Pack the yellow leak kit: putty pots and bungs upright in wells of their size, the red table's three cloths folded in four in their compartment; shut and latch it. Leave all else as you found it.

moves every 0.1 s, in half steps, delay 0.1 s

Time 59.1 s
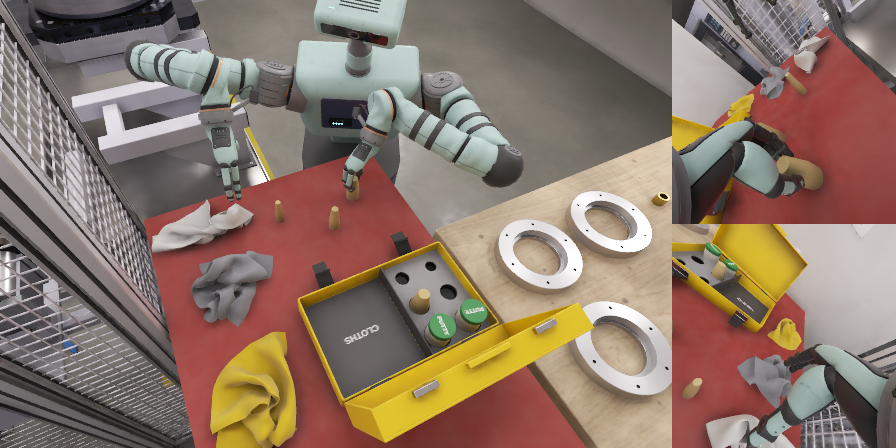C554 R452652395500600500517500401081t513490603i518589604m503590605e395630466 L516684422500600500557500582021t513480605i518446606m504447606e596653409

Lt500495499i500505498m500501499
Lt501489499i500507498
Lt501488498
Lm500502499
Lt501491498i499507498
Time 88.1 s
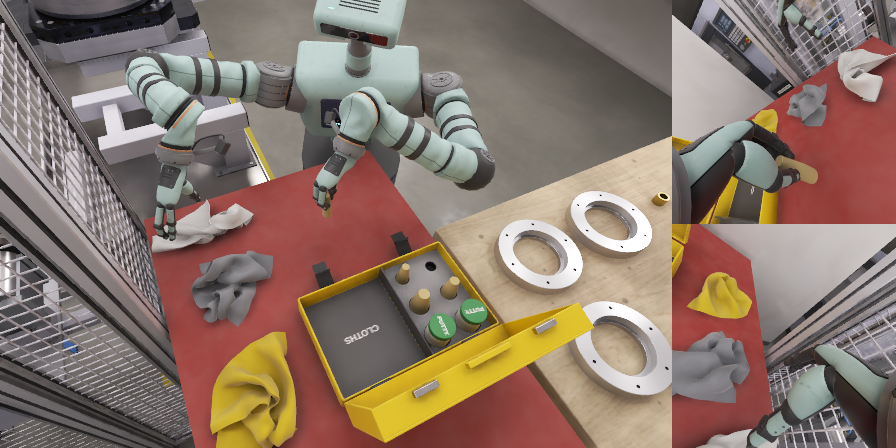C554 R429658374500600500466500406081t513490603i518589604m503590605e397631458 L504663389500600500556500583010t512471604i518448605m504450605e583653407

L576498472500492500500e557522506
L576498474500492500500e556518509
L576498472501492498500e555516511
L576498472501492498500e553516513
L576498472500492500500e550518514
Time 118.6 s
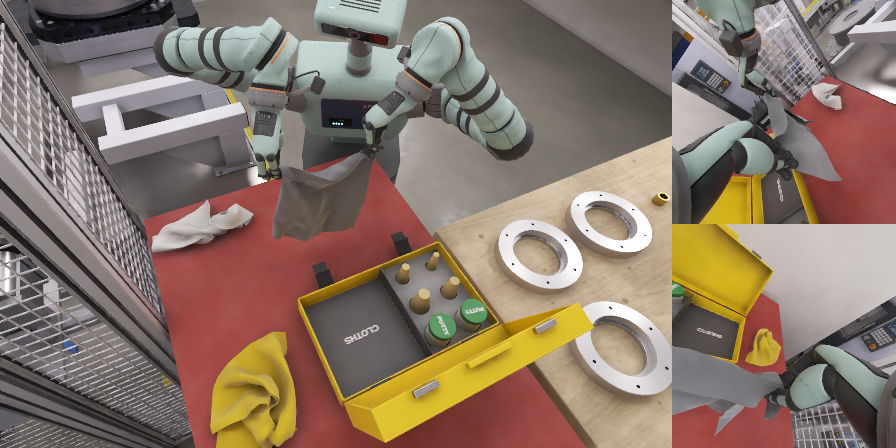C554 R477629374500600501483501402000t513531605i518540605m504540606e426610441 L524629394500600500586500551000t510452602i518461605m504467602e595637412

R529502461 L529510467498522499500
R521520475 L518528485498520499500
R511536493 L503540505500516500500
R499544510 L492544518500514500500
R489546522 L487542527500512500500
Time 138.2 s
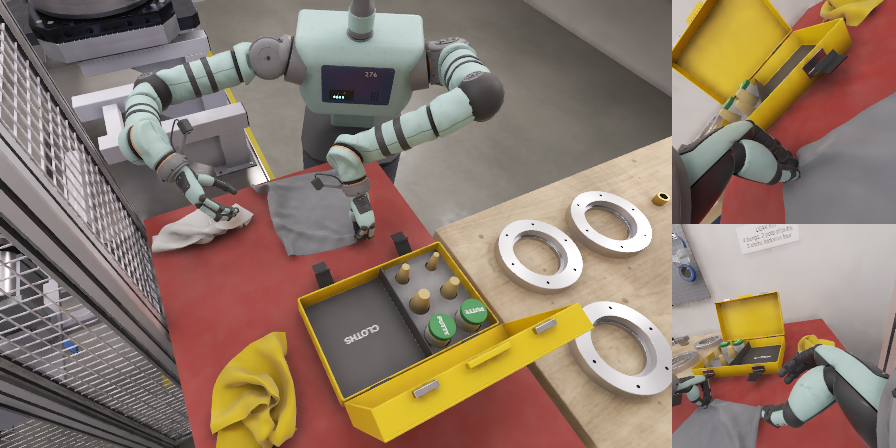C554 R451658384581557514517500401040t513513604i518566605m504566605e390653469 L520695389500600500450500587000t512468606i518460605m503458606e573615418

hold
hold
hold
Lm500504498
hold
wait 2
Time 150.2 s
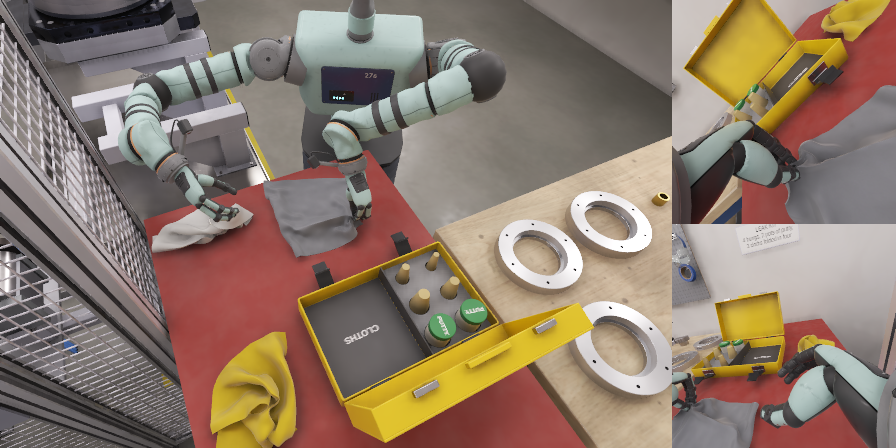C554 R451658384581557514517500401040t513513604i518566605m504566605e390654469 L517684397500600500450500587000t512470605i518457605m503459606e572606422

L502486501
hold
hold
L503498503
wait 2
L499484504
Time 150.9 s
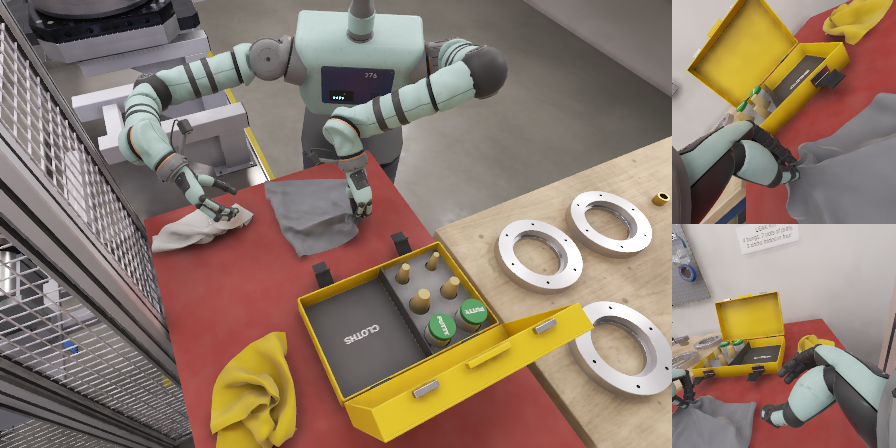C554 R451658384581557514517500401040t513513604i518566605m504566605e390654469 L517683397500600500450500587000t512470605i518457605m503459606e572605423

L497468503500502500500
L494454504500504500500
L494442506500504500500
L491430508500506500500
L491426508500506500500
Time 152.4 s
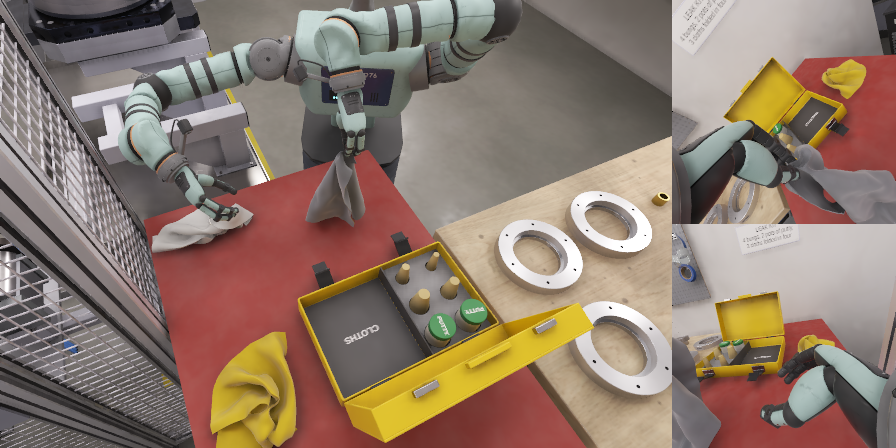C554 R451658384581557514517500401040t513513604i518566605m504566605e390654469 L510631398500600500465500594000t512470605i517457605m503460606e574584439

L494422500499508502500
L494424500499508502500
L494434500498508499500
L495446503498506499500
L497458503500504500500
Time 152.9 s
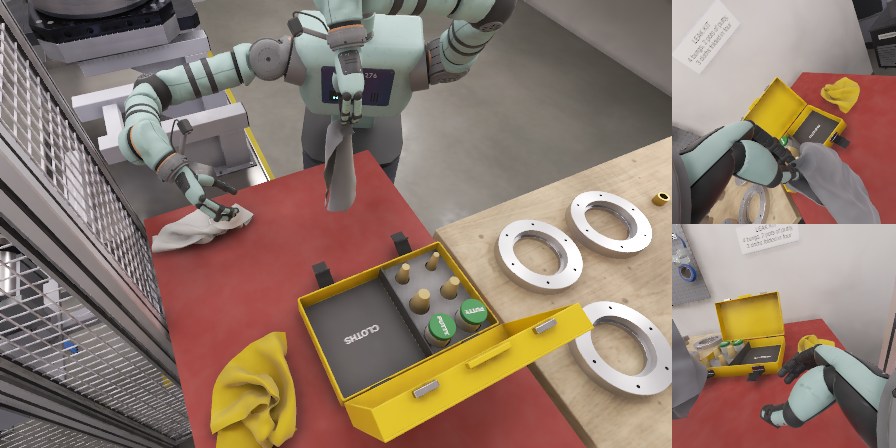C554 R451658384581557514517500401040t513513604i518566605m504566605e390654469 L507611397500600500472500596000t512470605i517457605m503460606e571581443

L500470500
L502484501
L501494503497502501500
L503496503
L503496503500500500500
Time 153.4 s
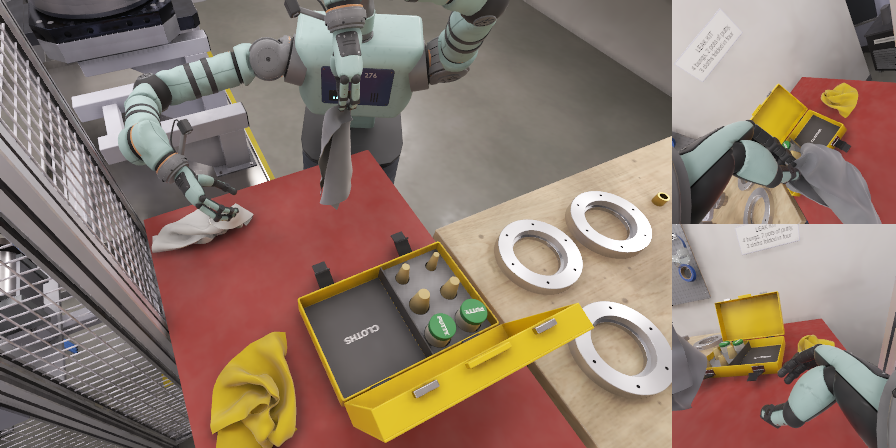C554 R451658384581557514517500401040t513513604i518566605m504566605e390654468 L506606397500600500474500597000t512470605i517457605m503460606e570580443

hold
hold
hold
hold
hold
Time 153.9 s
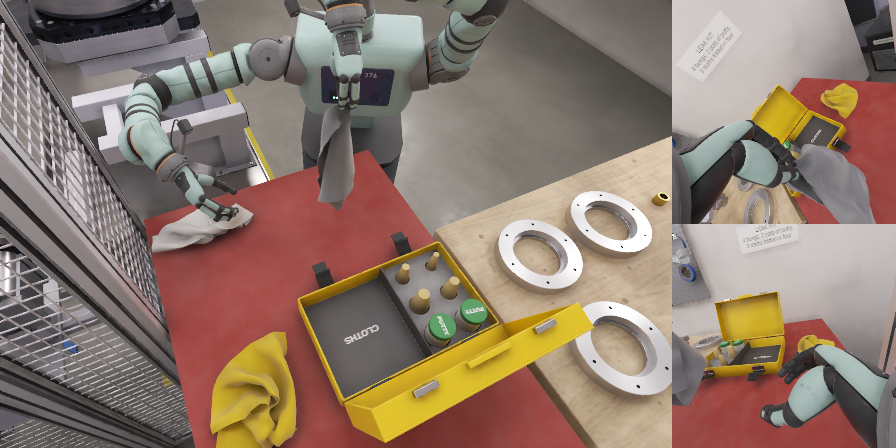C554 R451658384581557514517500401040t513513604i518566605m504566605e390654469 L506606397500600500474500597000t512470605i517457605m503460606e570580443

hold
hold
hold
hold
hold
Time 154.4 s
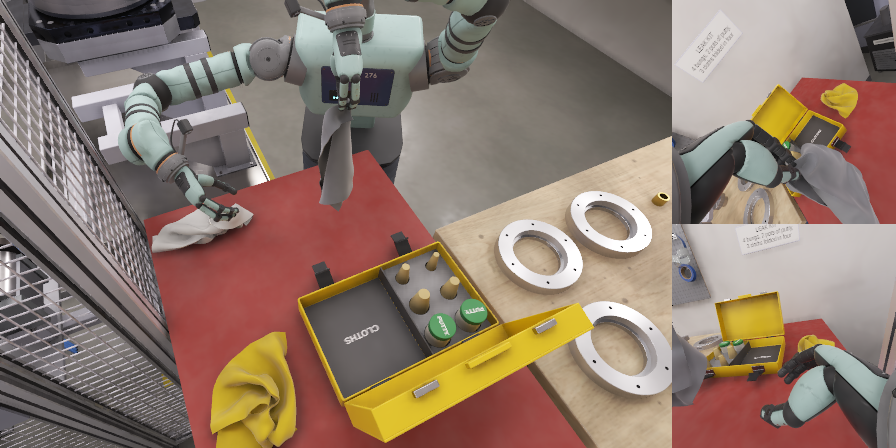C554 R451658384581557514517500401040t513513604i518566605m504566605e390654469 L506606397500600500474500597000t512470605i517457605m503460606e570580443

hold
hold
hold
hold
hold
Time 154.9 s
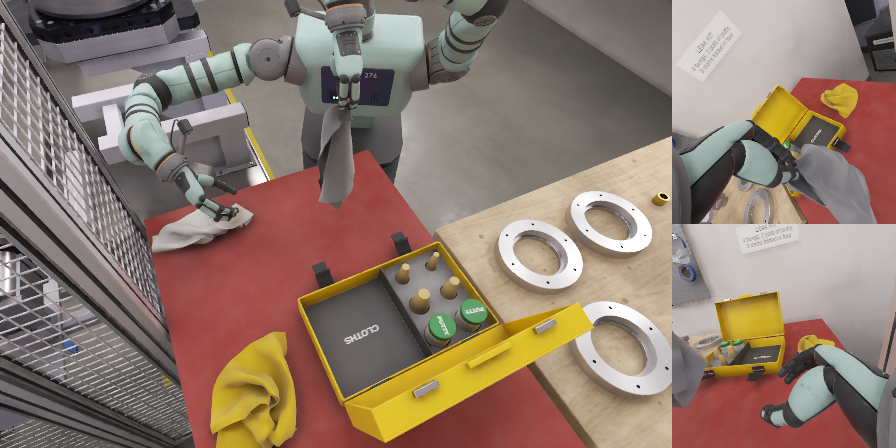C554 R451658384581557514517500401040t513513604i518566605m504566605e390654469 L506606397500600500474500597000t512470605i517457605m503460606e570580443

hold
hold
hold
L501498503500506500500
L502498501500514500500
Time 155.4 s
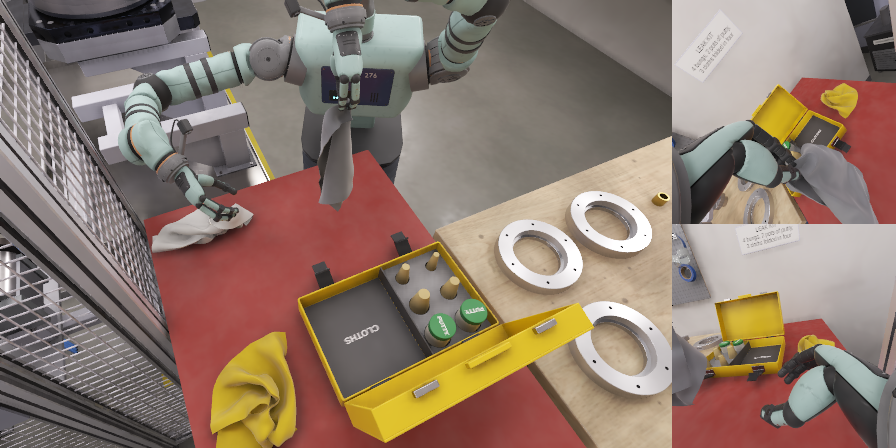C554 R451658384581557514517500401040t513513604i518566605m504566605e390654469 L506606397500600500474500597000t512470605i517457605m503460606e570581443

L503498499500520500500
L501500498499526502500
L501498498499532502500
L501498498500534500500
L499500496500534500500
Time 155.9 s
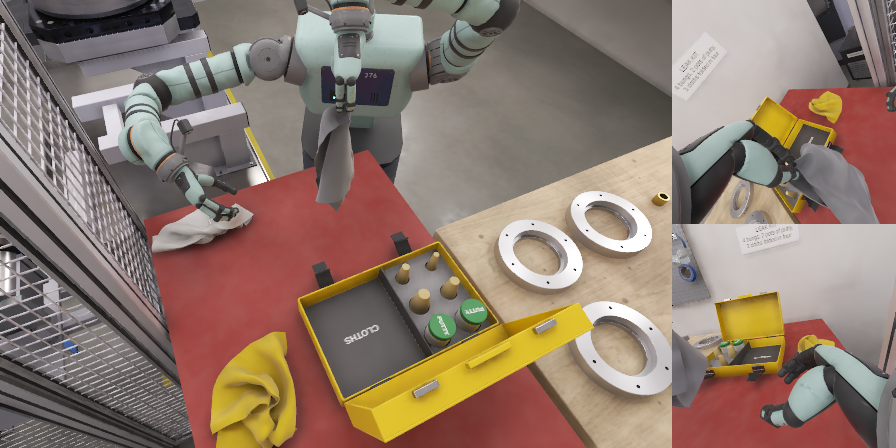C554 R451658384581557514517500401040t513513604i518566605m504566605e390654469 L506607396500600500498500600000t513470605i517457605m503460606e576585438

L499500497500536500500
L499500497500536500500
L499500496499536502500e514536469
L499500497499536502500
L501500498500536500500
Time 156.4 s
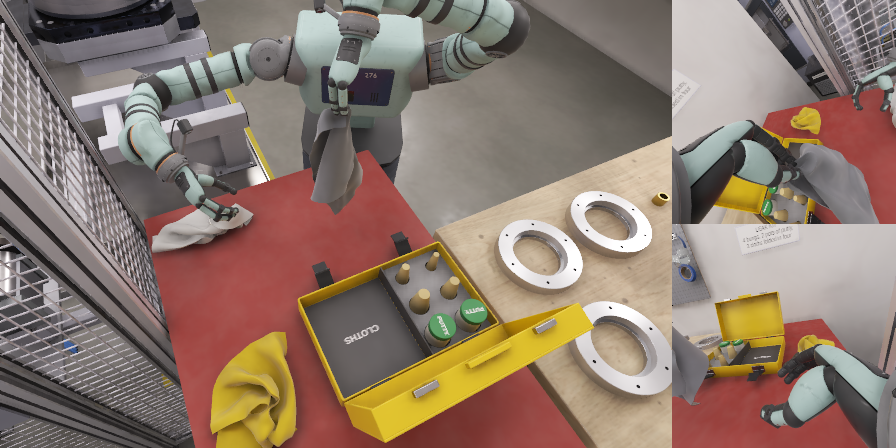C554 R451658384581557514517500401040t513513604i518566605m504566605e390654469 L504607395500600500532500595000t513470605i517457605m503460606e580593431

L501500498500536500500
L499500497500534500500
L499500497502534501500
L499500497502536501500
L499500496499536502500
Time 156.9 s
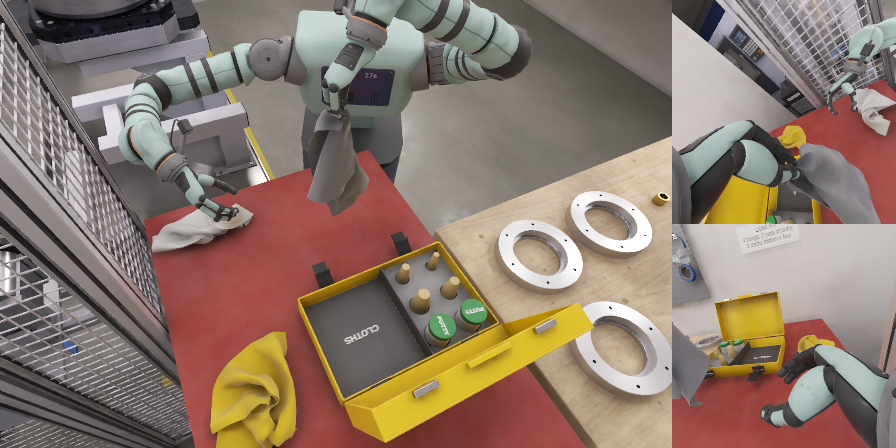C554 R451658384581557514517500401040t513513604i518566605m504566605e390654469 L503608393500600500562500579000t514470605i517457605m503461605e582600426

L499500496499536502500
L501500498500536500500
L501500498500534500500
L499500497500530500500
L498500499500524500500
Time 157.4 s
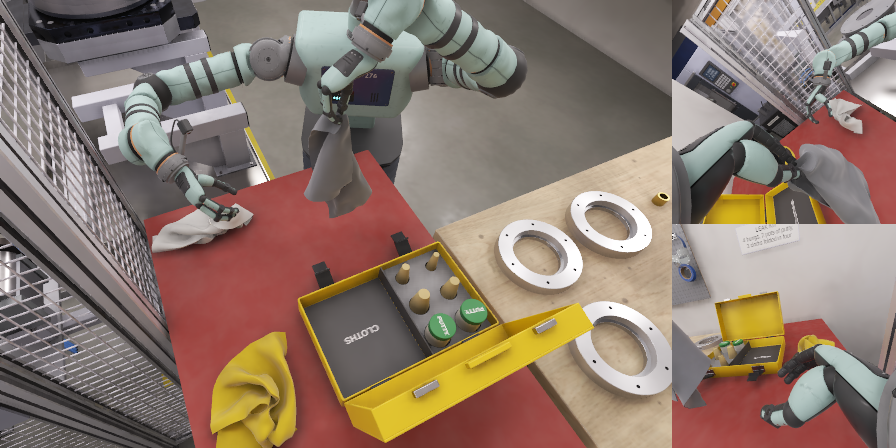C554 R451658384581557514517500401040t513513604i518566605m504566605e390654469 L503609392500600500584500554000t514469605i517457605m503461605e580606422

L500498500500518500500
L502498501500514500500
hold
hold
hold
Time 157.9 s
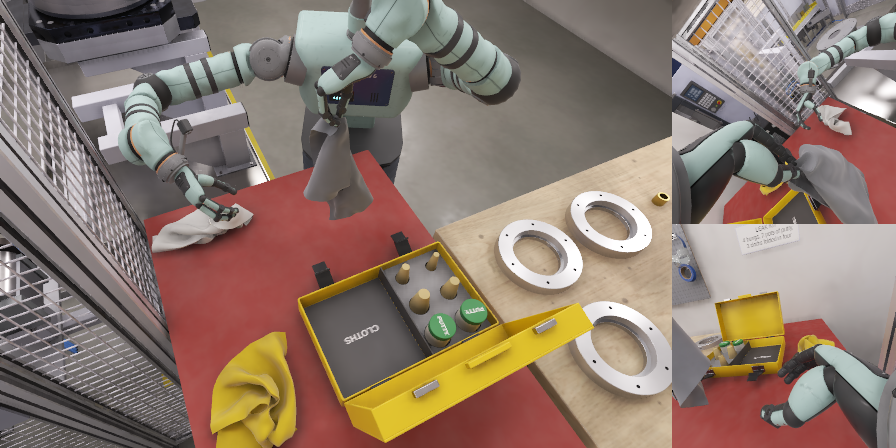C554 R451658384581557514517500401040t513513604i518566605m504566605e390654469 L502609391500600500591500543000t514469605i517457605m503461605e579608421

hold
hold
hold
hold
hold
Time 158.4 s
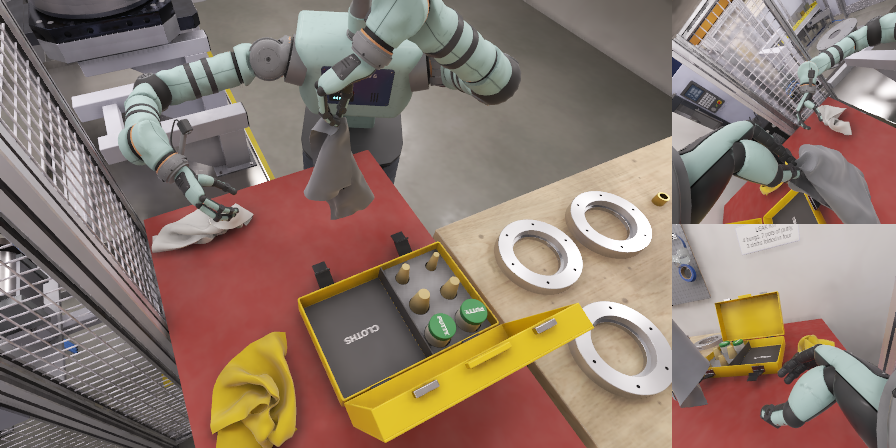C554 R451658384581557514517500401040t513513604i518566605m504566605e390654469 L502609391500600500590500543000t514469605i517457605m503461605e579608421

hold
hold
hold
hold
hold
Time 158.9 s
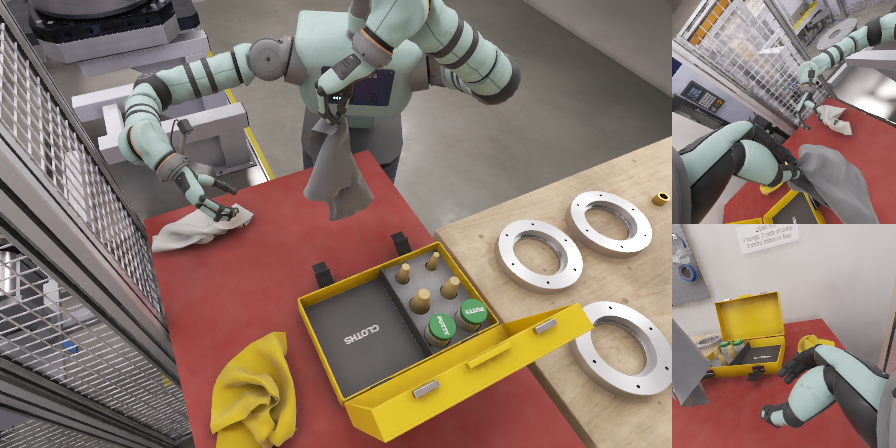C554 R451658384581557514517500401040t513513604i518566605m504566605e390654469 L502609391500600500590500543000t514469605i517457605m503461605e579608421

hold
hold
hold
hold
hold
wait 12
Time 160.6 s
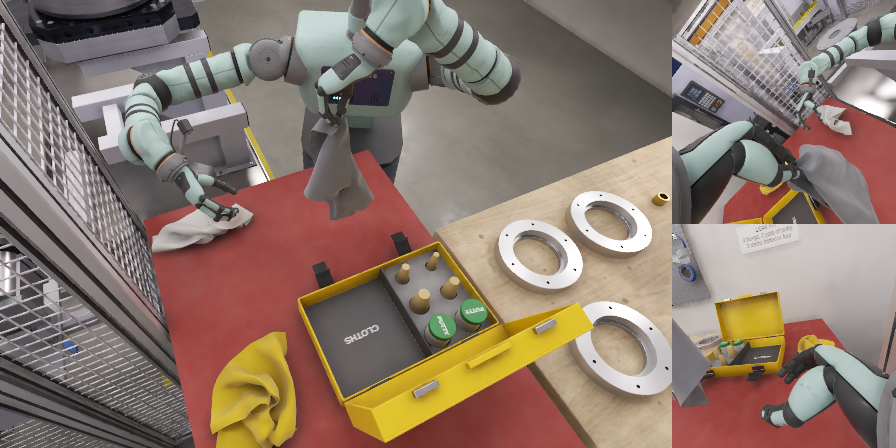C554 R451658384581557514517500401040t513513604i518566605m504566605e390654469 L502609391500600500590500543000t514469605i517457605m503461605e579608421

hold
hold
hold
hold
hold
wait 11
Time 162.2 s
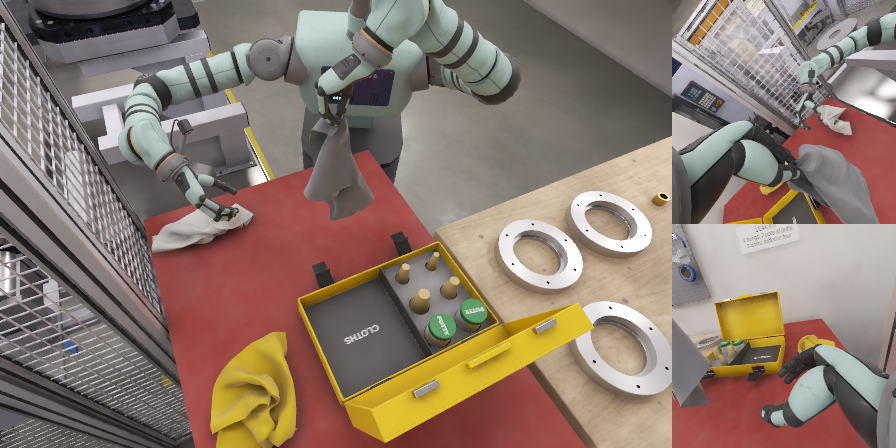C554 R451658384581557514517500401040t513513604i518566605m504566605e390654469 L502609391500600500590500543000t514469605i517457605m503461605e579608421

hold
hold
hold
hold
hold
hold
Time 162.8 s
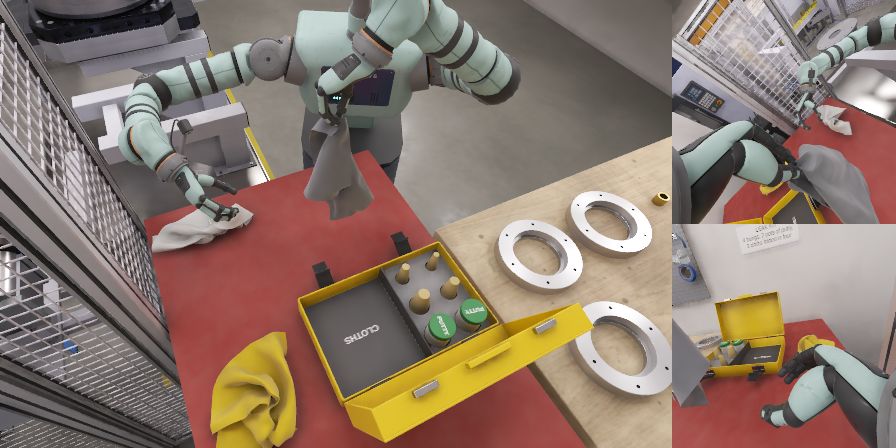C554 R451658384581557514517500401040t513513604i518566605m504566605e390654469 L502609391500600500590500543000t514469605i517457605m503461605e579608421

hold
hold
hold
hold
hold
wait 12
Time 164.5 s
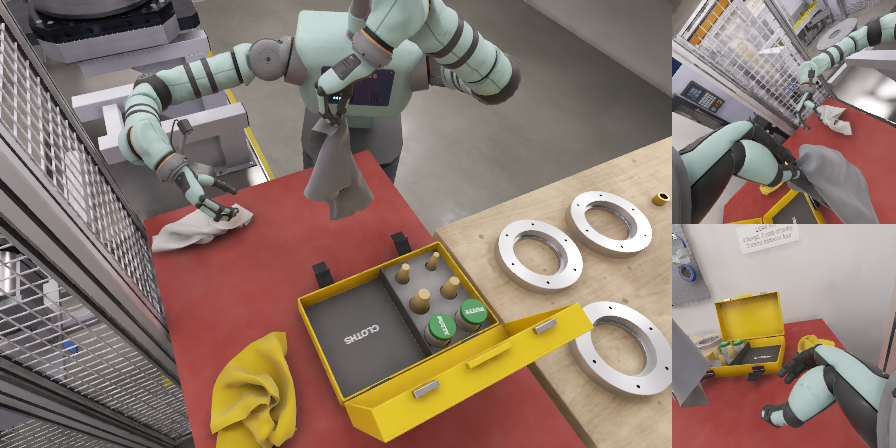C554 R451658384581557514517500401040t513513604i518566605m504566605e390654469 L502609391500600500590500543000t514469605i517457605m503461605e579608421

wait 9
R501496503499500502500 L498500512
R501496503499502504500 L493502523
R501496503500502506500 L487504536
R501494503499502508500 L482506545
R501494503499504510500 L480508550
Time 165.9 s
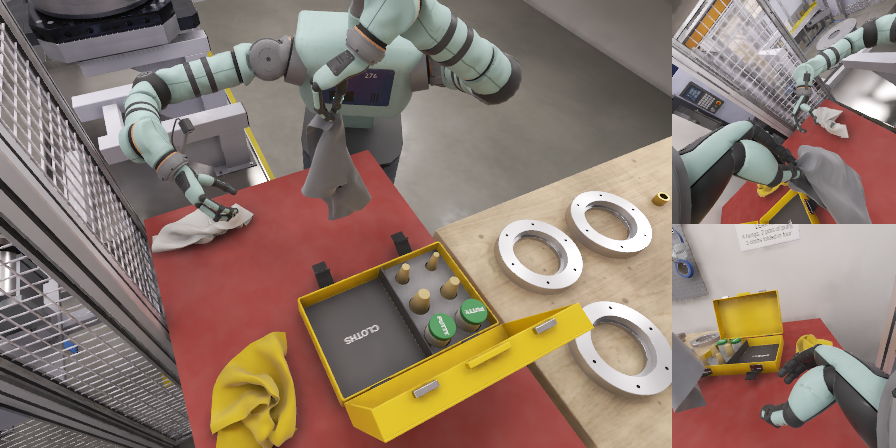C554 R451658384578561513516501401040t513513604i518566605m504566605e389652469 L499611398500600500590500543000t514469605i517457605m503461605e579607422

R499496502498506512500 L476510555
R501496503500504513500 L474510557
R502494501500504513500 L474510557
R500494500498504512500 L475510557
R499496502498504512500 L476512555e484502499
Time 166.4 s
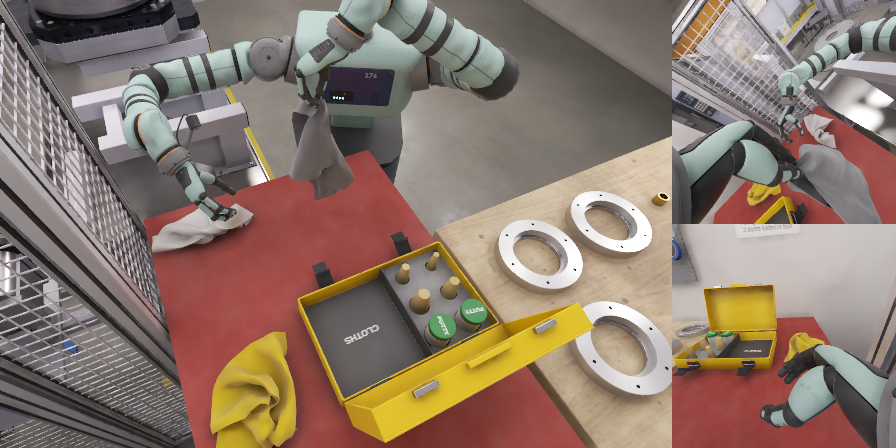C554 R450658383571569509512502401040t513513604i518566605m504566605e389647469 L491614413500600500590500543000t514469605i517457605m503461605e577605423

R501496503500504513500 L478522548
R501494503500506513500 L484534537
R500496500498504512500 L495544515
R502496501498504512500 L504552493
R502496501500504513500 L512552476500498500500
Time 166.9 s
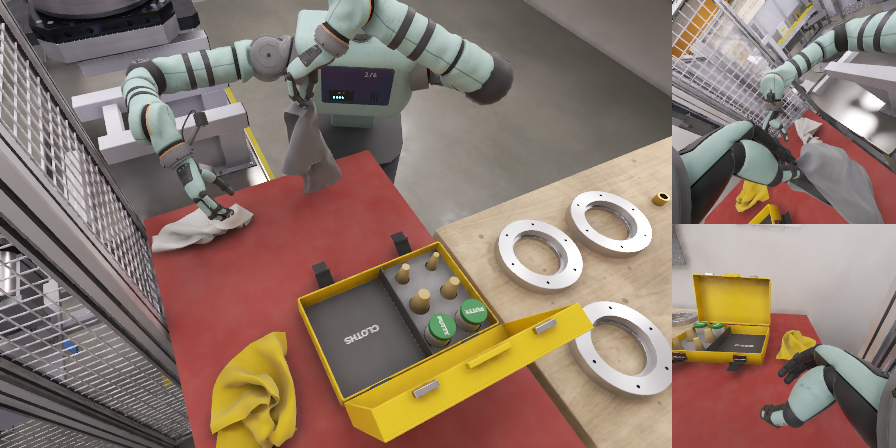C554 R449658383563577506507502400040t513513604i518566605m504566605e389643469 L487625419500600500590500543000t514469605i517457605m503461605e576610420

R502494501500504513500 L517548468500494500500
R501496503500504513500 L518544464500492500500
R499494504498504512500 L518544464500492500500
R499494502498504512500 L518544464500494500500
R501496503498504512500 L518542464500494500500
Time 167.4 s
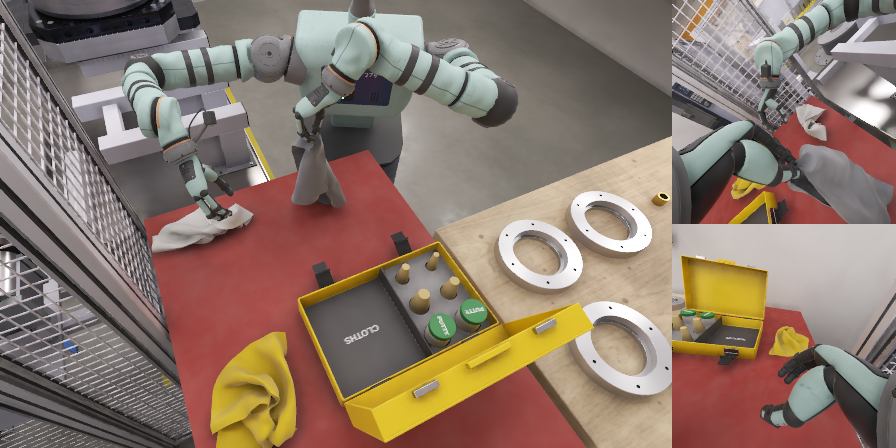C554 R448657383554584503503502400040t513513604i518566605m504566605e390640468 L491639409500600500588500548000t514469605i517457605m503461605e582620417

R502496501500504513500 L520542462500492500500
R502496501500506513500 L520544464500492500500
R501496503498504512500 L518544464498492499500e515544492
R501496503498504512500 L518542464498492499500
R501494503500504513500 L518542464500492500500
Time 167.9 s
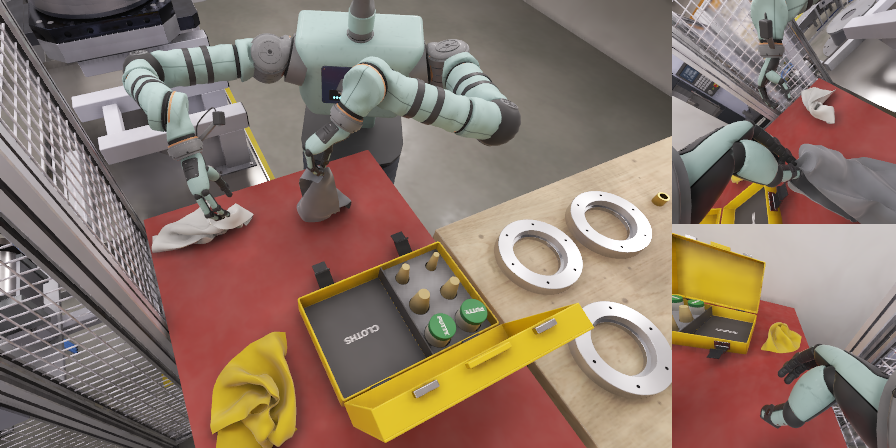C554 R448658382544590500498501400040t513513604i518566605m504566605e390638467 L496651398500600500584499555000t514469605i517457605m503461605e586630415

R501496503500504513500 L518544462499492502500
R502496501500504513500 L520544462497492501500
R502496501498504512500 L520542464498492499500
R501496503498504512500 L518542464500492500500
R499494502500504513500 L518542464500494500500
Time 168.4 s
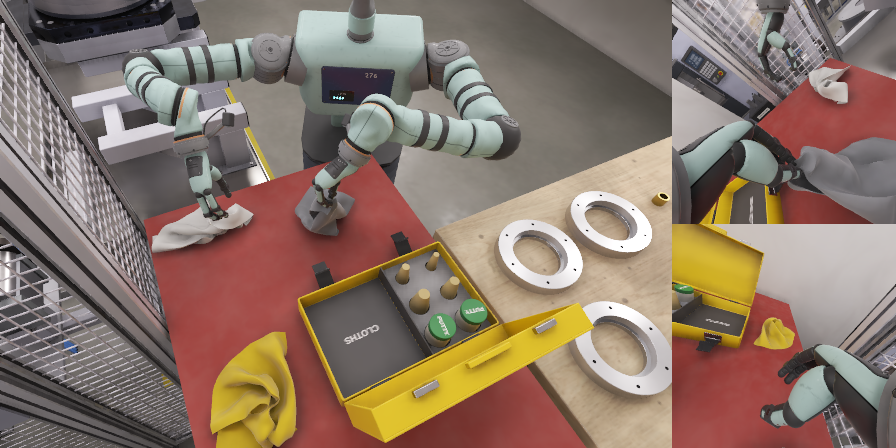C554 R447657382534594498494500400040t513513604i518566605m504566605e391635465 L501664387500600501579500561000t514469605i517457605m503461605e590639414

R499496502501504511500 L516538469500494500500
R502496501499504508500 L514530475498494499500
R503498503500502506500 L510522482498496499500
R501496503498502506500 L508512488
L506506496500498500500
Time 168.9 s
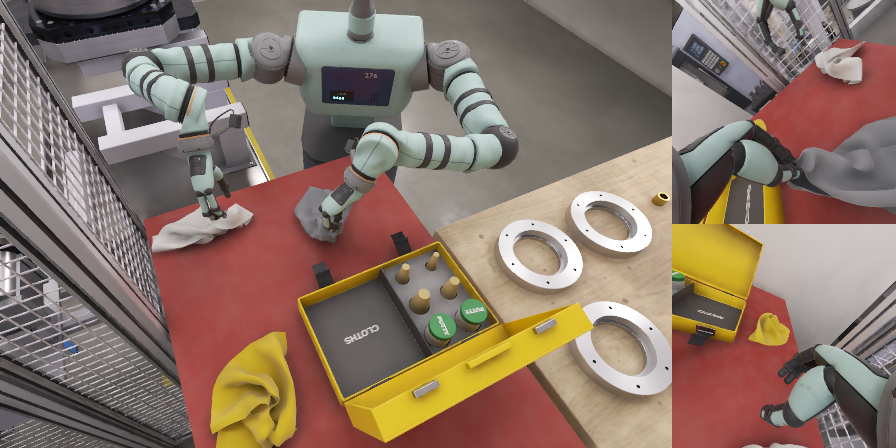C554 R447658382526596497491500400040t513513604i518566605m504566605e392634463 L503672380500600500577500564000t514469605i517457605m503461605e591645415

R501496503500500500500
L501496503
hold
hold
hold
R514502509499498502500t500502500i500499500
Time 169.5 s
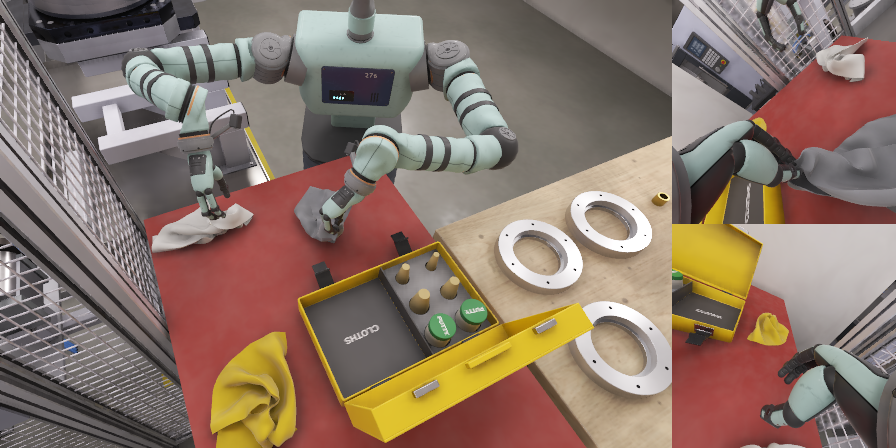C554 R447657382526596498491500400040t513513604i518566605m504566605e392634463 L504673380500600500577499564000t514469605i517457605m503461605e591645415

R524508516500496506500t501507500i500496500m500498500
R534514526499494508500t500502500i500499500m500499500
R545518531499494508500t500499500
R554522536501492511500
R559524540500490513500
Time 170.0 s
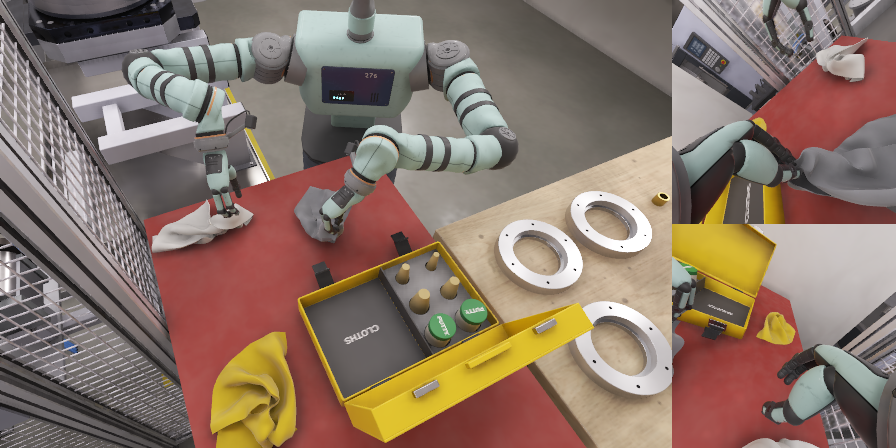C554 R455662388520598498496499400036t513516604i518564605m504565605e393635461 L504673380500600500577499564000t514469605i517457605m503461605e591645415

R561526540500490513500
R561526540501490511500
R559526540501490511500
R559526540500490513500
R561528540500490513500
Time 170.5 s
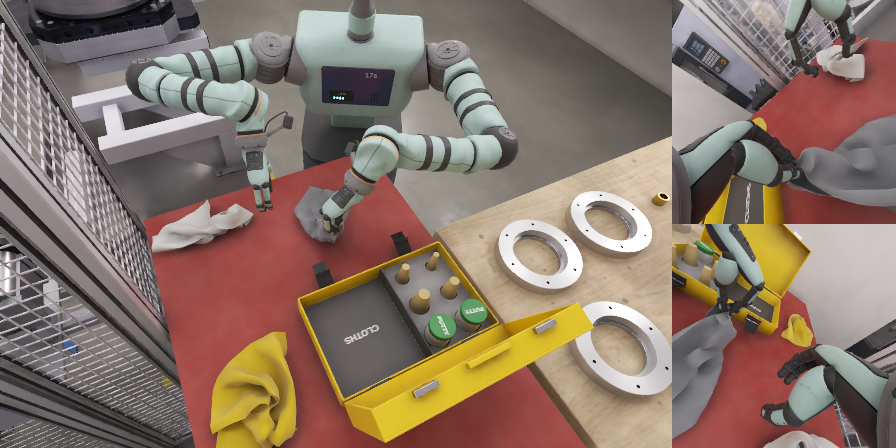C554 R470670398509600500505499400038t513514604i518564605m504565605e398636452 L504673380500600500577499564000t514469605i517457605m503461605e591645415

R559530540501490511500
R548540532499492508500
R536552524500494506500
R522554516
R512546508
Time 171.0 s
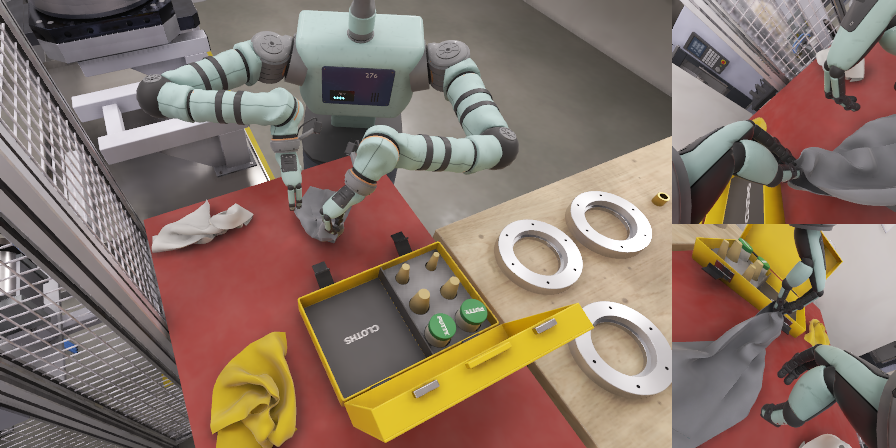C554 R483682406500600500512500401038t513514604i518564605m504565605e406641442 L504673380500600500577499564000t514469605i517457605m503461605e591645415

R507534504
R504524506
R503512503
hold
hold
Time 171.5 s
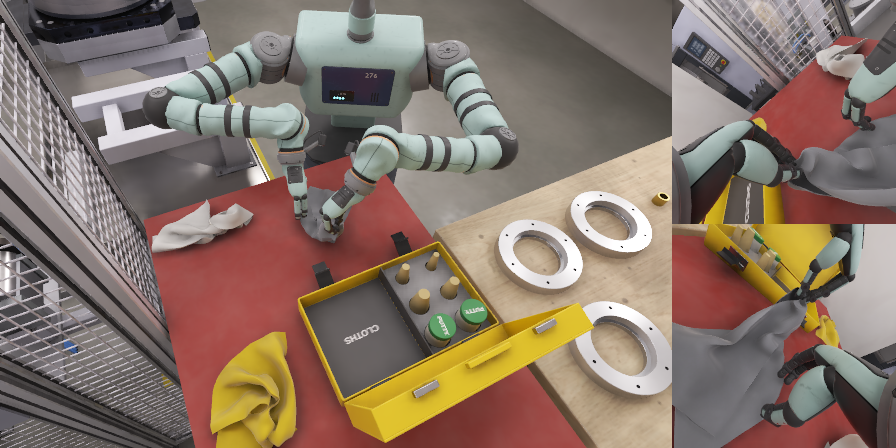C554 R484690407500600500512500401038t513514604i518564605m504565605e407644442 L504673380500600500577499564000t514469605i517457605m503461605e591645415

hold
R501498503
R501502503
R501506503
R502508501
R502510501
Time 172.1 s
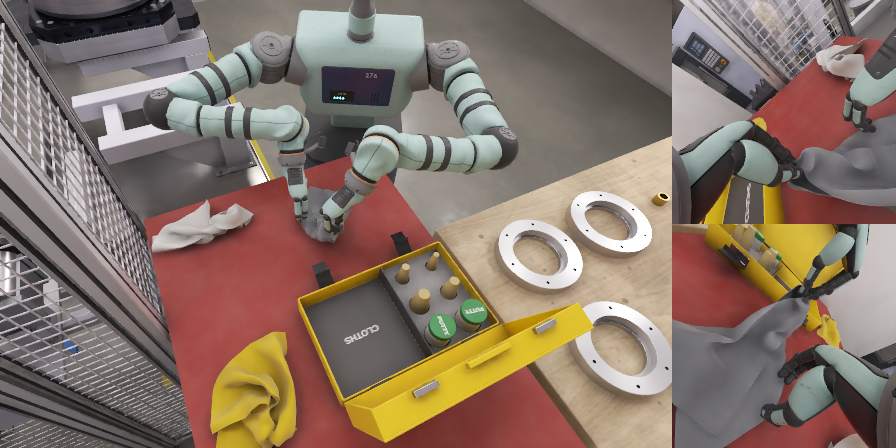C554 R484692407500600500512500401038t513514604i518564605m504565605e407645442 L504673380500600500577499564000t514469605i517457605m503461605e591645415

R503510503
R503510503
R502508501
R502504501
R501502503
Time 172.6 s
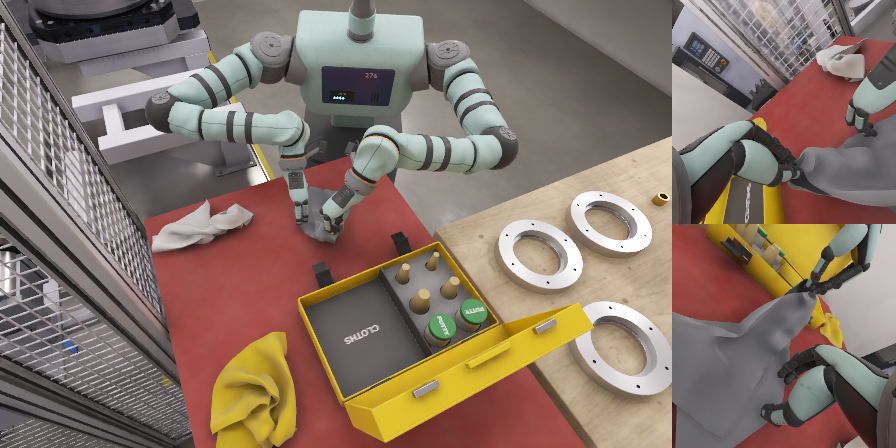C554 R484695407500600500512500401038t513514604i518564605m504565605e407647441 L504673380500600500577499564000t514469605i517457605m503461605e591645415

hold
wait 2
Rt500505500i500496500m500495500
hold
Ri500496500
Rt500504500i500496500m500495500
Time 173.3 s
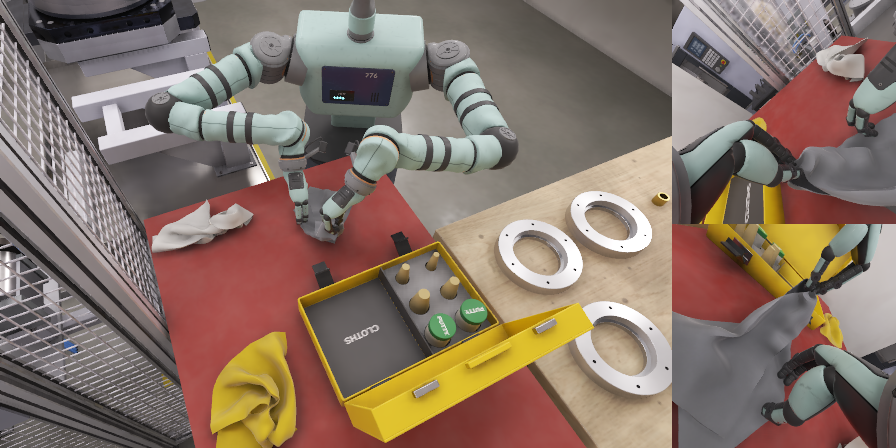C554 R484695407500600500512499401031t513517604i517562605m504561605e407647441 L504673380500600500577499564000t514469605i517457605m503461605e591645415

Rt500504500i500496500m500495500
Ri500496500
Rt500504500i500496500m500495500
Rt500504500i500496500m500495500
Rt500504500i500496500m500495500
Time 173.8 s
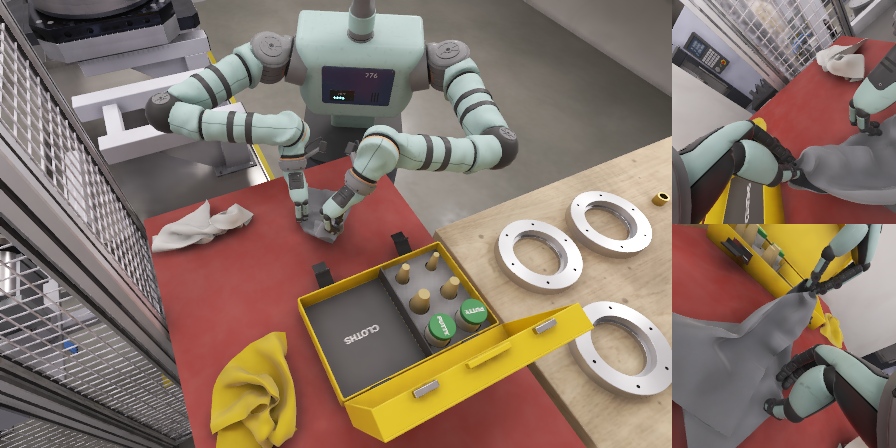C554 R484695407500600500512500401022t513522604i517557605m504555605e407647441 L504673380500600500577499564000t514469605i517457605m503461605e591645415

Rt500504500i500496500m500495500
Rt500504500i500496500m500495500
Rt500504500i500496500m500495500
Rt500505500i500496500m500495500
Rt500505500i500496500m500495500
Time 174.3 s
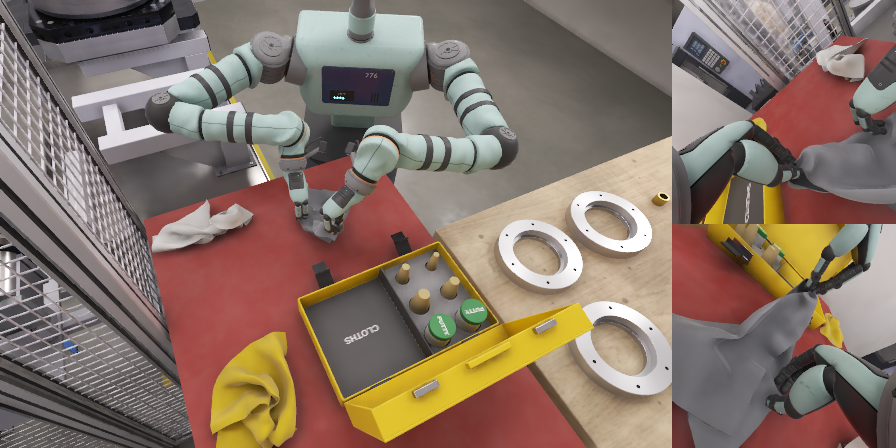C554 R484695407500600500512500401011t513526605i517551605m504548605e407647441 L504673380500600500577499564000t514469605i517457605m503461605e591645415

Rt500505500i500496501m500495500
Rt500506500i500496501m500494500
Rt500506499i500495500m500494499
R501502503t500507499i501493499m500493499
Rt500508499i501493499m500498499
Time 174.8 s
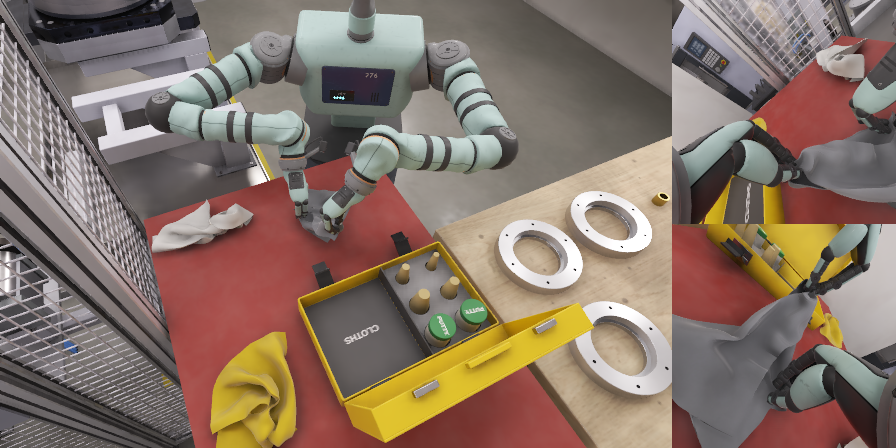C554 R484694407500600500512500401001t513530605i517546606m503543606e407647441 L504673380500600500577499564000t514469605i517457605m503461605e591645415

Rt500503499
Rt500508498i499496499m500496499
Rt502518493i498489495m501491496
Rt503528487i497484492m501488494
Rt504531485i497481491m501488494
